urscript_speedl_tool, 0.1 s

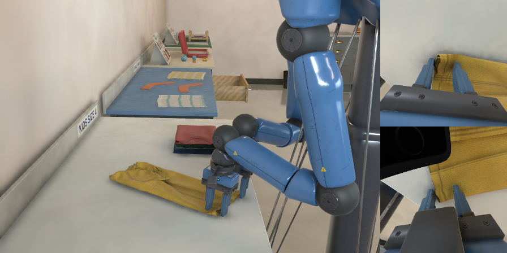R 155 590 1136, -7 100 5, -85 -9 52, 40. L 88 591 1027, -7 100 5, -85 -9 52, 40. Base. Camera 605, 1 31 95, 100 -2 0

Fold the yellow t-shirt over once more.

speedl(in_tool([0.000, -0.004, 0.023, 0.00, 0.00, 0.00]), a=5) # right
rq_move(146) # right
speedl(in_tool([0.000, -0.001, 0.010, 0.00, 0.00, 0.00]), a=5) # left
rq_move(147) # left
set_base([0.000, 0.000, 0.00])
